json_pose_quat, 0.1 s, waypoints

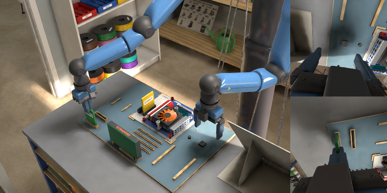R 660 -377 104, 0 0 -100, -100 -1 0, 6. L 428 100 113, 0 0 -100, 0 -100 0, 94. Base. Camera 1231 686 1088, -51 -59 -63, -71 70 -9
{"right": {"position": [0.660, -0.377, 0.104], "rotation": [0.002, -0.712, 0.702, -0.001], "gripper": 0.006}, "left": {"position": [0.428, 0.100, 0.113], "rotation": [0.000, -1.000, 0.000, 0.001], "gripper": 0.094}, "base": [0.000, 0.000, 0.000]}

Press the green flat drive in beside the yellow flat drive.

{"right": {"position": [0.660, -0.377, 0.110], "rotation": [-0.001, -0.711, 0.703, -0.002], "gripper": 0.000}, "left": {"position": [0.429, 0.100, 0.119], "rotation": [-0.001, -1.000, 0.000, 0.003]}}
